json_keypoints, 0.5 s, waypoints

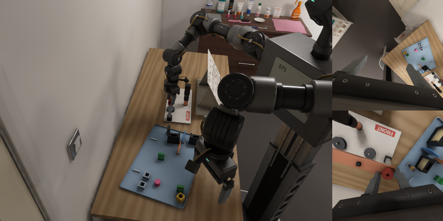R 291 -587 951, 0 0 -100, 2 100 0, 42. L 608 177 1339, 0 0 -100, 0 -100 0, 110. Base. Camera 929 482 1952, -37 -65 -66, -89 46 5
{"right": {"points": [291.3, -586.6, 1071.5, 290.9, -617.5, 951.5, 292.0, -555.6, 951.5]}, "left": {"points": [608.3, 176.8, 1458.6, 608.2, 111.8, 1338.6, 608.3, 241.8, 1338.6]}, "base": [0.0, 0.0, 0.000]}

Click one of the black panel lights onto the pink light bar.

{"right": {"points": [292.1, -583.4, 1096.5, 295.2, -614.1, 976.5, 289.2, -552.4, 976.5]}, "left": {"points": [608.2, 176.7, 1458.6, 608.1, 111.7, 1338.6, 608.3, 241.7, 1338.6]}, "base": [0.0, -0.1, 0.000]}
